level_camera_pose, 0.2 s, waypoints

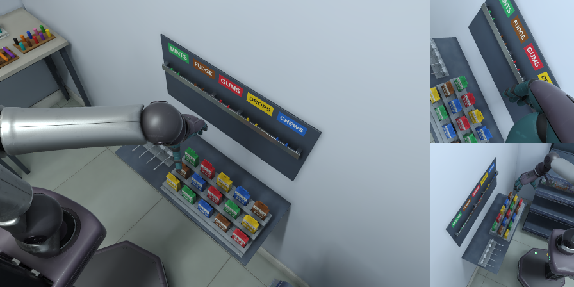R -50 639 412, 11 99 -12, 19 10 98, 96, tips 15 -12 123, 21 106 124, 4 106 125, -13 107 122, -28 104 102. Base. Camera 1144, 4 83 56, 100 -4 0
R488660353511599488519510598096t500500500i500500500m500500500r500500500l500500500 B500500500

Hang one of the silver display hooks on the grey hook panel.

R493672344514598489511509599096
